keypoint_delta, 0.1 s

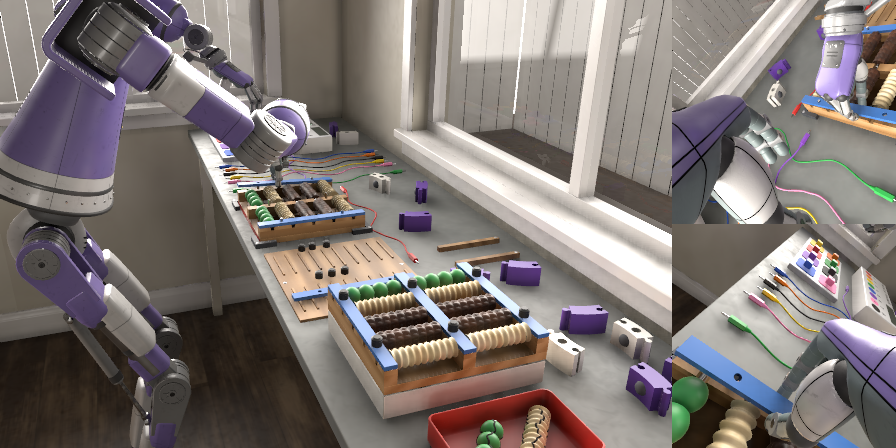R -157 558 1603, 1 100 0, -31 0 95, 6, tips 15 31 124, 16 60 125, 7 44 63, -10 42 56. L -265 415 1750, 0 100 0, -98 0 20, 61, tips 15 -9 124, 21 -85 125, 4 -85 125, -12 -85 122. Base. Camera 611, 0 39 92, 100 1 0

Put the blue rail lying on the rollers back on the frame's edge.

R500501500498500506502500494t502518494i503483494m500500500r500500501 L500500500496500501504500499t500501500i500500500m500499499r500501501
